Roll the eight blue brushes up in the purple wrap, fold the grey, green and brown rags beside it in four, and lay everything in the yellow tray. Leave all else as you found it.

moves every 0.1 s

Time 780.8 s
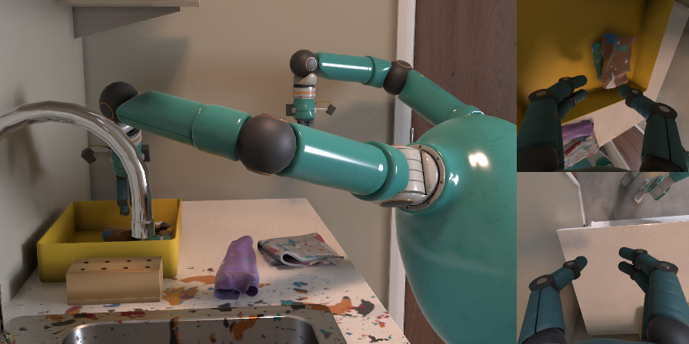C511 R529566665500600500506500400045t500468646i512531646m488530646e595519696 L437572561497586551495449586045t500532645i512470647m488469647e503536495

L500499499499501499500
L500500500
hold
R500500500499501500500t500498500i500502500m500503500 Lt500503500i500497500m500498500
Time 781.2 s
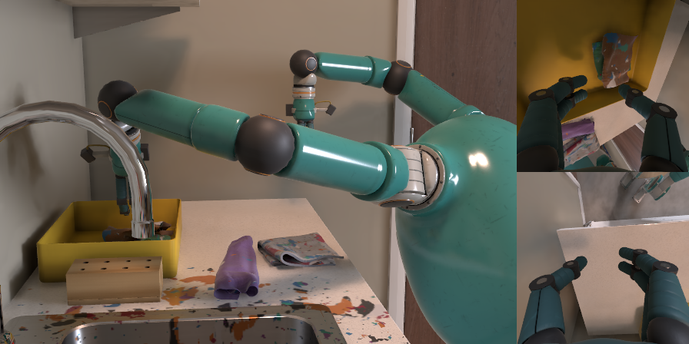C511 R529566665500600500506500400045t500468646i512531646m488530646e595519696 L437572561498586550495450586045t500532645i512470647m488469647e502536495

R500500497499507500500 L502499498499498500500
R499501493499513499500t500498500 L504498496497496500500m500498500
R498501489499516499500 L506497494496496500500
R498501488499516499500 L507497493497496499500
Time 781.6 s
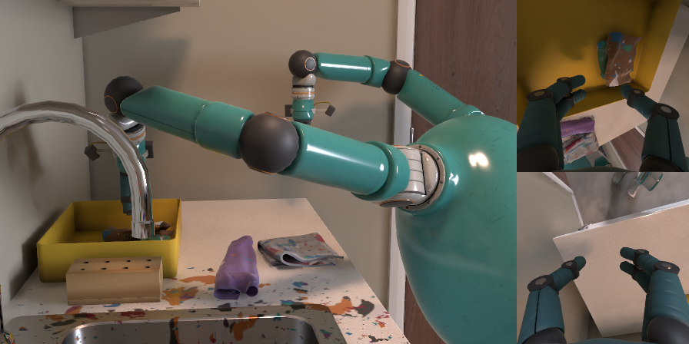C511 R528566662501600498487498401049t500466646i512532646m488533646e594518695 L439571559495588546490453588050t500534645i512467647m488468647e504535494

R498501487500516499500e496493493 L508496492497496499500
R497501485499516499500 L509496492496496499500
R497501483499516500500 L510495491496496499500
R497503484499516499500 L510496490497496500500
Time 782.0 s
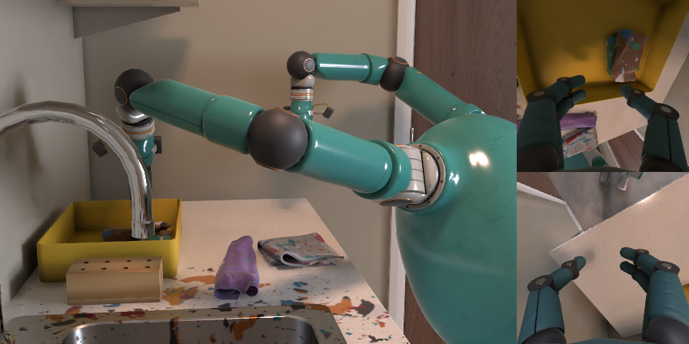C511 R527567655501600497463497407049t500466646i512532646m488533646e592516692 L443569555494591541484458589050t500534645i512467647m488467647e507533491

R497501482499516499500 L511495490497496500500
R497501481499516499500 L511495489497496499500
R497502481499516500500 L511496489497497499500
R497502482499516500500e495493490 L511496489496497499500
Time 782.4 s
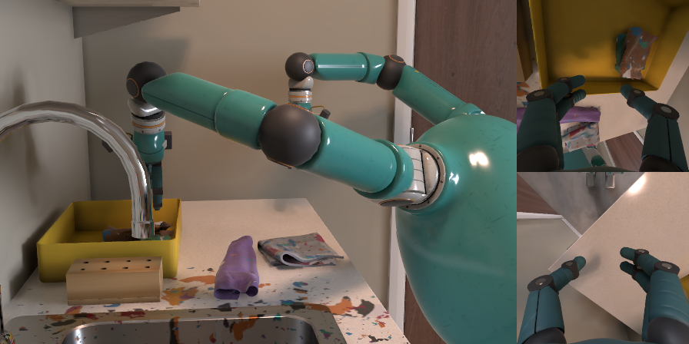C511 R525567647501600495441496419049t500466646i512532646m488533646e589515688 L448568550492593536479463590050t500534645i512467647m488467647e511531487

R497502481499516499500 L512496489496496499500
R497502481499516499500 L512496489497496499500
R497501482499516499500 L511497489497496499500
R497502483499516499500t500496500i500505500m500504500 L511498490497496499500t500504500i500496500m500495500
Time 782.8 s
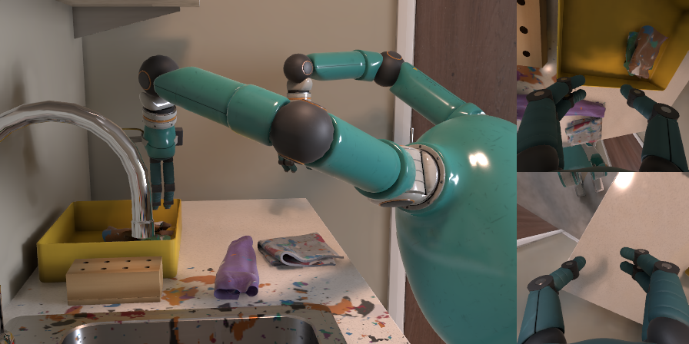C511 R524568638501600493423497436050t500466646i512533646m488533646e586512683 L453566545491595531473468591050t500534645i512467647m488467647e516530485

R497503482499516499500t500495500i500506500m500505500 L511499489497495499500t500505500i500495500
R497503481499517499500 L512500488497494498500e509500493
R497502481499517498500 L513500487497493498500m500498500
R497502481499517498500e493494486 L513500487497493498500
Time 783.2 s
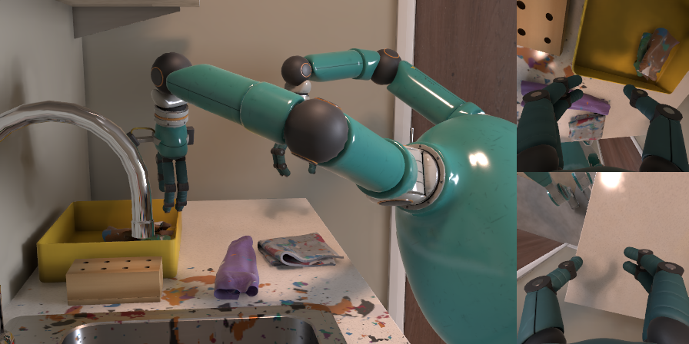C511 R523569630502600492409498458059t500462646i512538646m488538646e583511679 L459566540490596526463472589059t500539645i512463647m488463647e521529481

R497504481499518498500e494494486 L513501487497493498500
R497504480499518498500e494495486 L514501487497493498500
R497504480499517498500 L514501486497493498500
R497503480499517498500 L513500486497493498500
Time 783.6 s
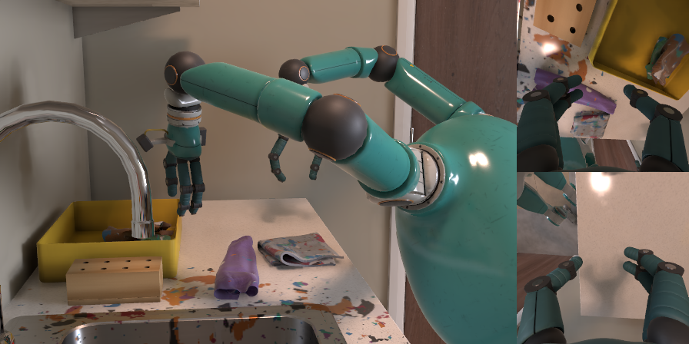C511 R521571621502599490401500483059t500461646i512538646m488538646e580509672 L465566534491597520453478585059t500539645i512462647m488463647e527527478

R498503480499518498500 L514500486497493498500
R497504480499517498500 L514501486497493498500
R497504480499517498500 L514501487497493498500
R497504480499518498500e492504491 L513501487497493498500
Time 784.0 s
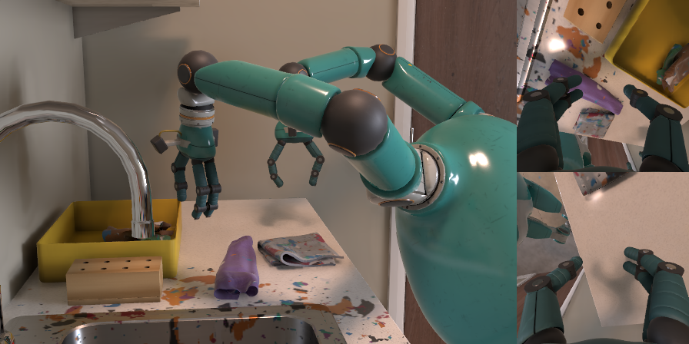C511 R520572612502599488401504510059t500461646i512538646m488538646e577508666 L471567528491598515444483581059t500539645i512462647m488463647e534526476

R497504481499518498500 L512501487497493498500
R498504482499517498500 L512501488497493498500
R498504481499517498500e494502490 L512501488497493498500
R498503482499517498500e493506493 L511501488497493498500t500504500i500496500m500495500e511500497
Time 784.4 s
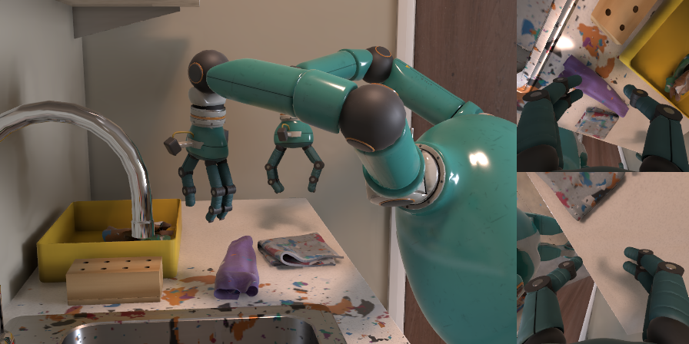C511 R519574604502599486407507536059t500461646i512538646m488538646e574509662 L476567522493599509435488575060t500539645i512462647m488462647e540524475

R498505483499517498500 L510501490498494498500t500505500i500495500m500494500
R498506484499516497500 L508501491498494499500
R499505484499515497500e493504490 L508502492499494499500m500498500
R499506484499516497500e492508493 L508502492499494499500
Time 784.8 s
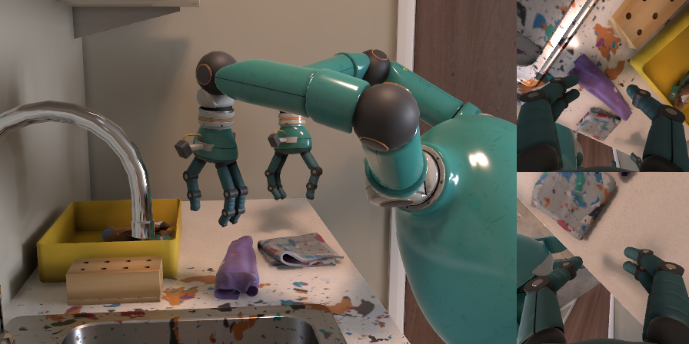C511 R519576596503599484419512557059t500461646i512538646m488538646e571511657 L480568518494600507428491568069t500544645i512458647m488457647e544523474

R498506484499516497500 L508502492499495498500i500499500
R498507484499515497500 L508503492499495498500
R499507484500515497500 L507503492499494499500
R499507484500516497500e494504488 L507503491499494499500
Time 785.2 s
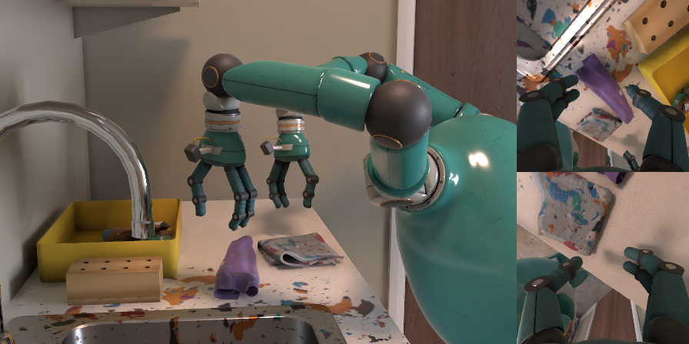C511 R518579589503598482436516575059t500461646i512538646m488538646e568513653 L484569514495600505422493562069t500544645i512457647m488457647e548522473

R499506485499516497500e493508493 L507502492499494498500e504505496
R499507486499515497500 L506502493499495498500e500511494
R498507487499515497500 L506503494499495499500e500513494
R499506487499516497500 L506503494498494499500e500512495
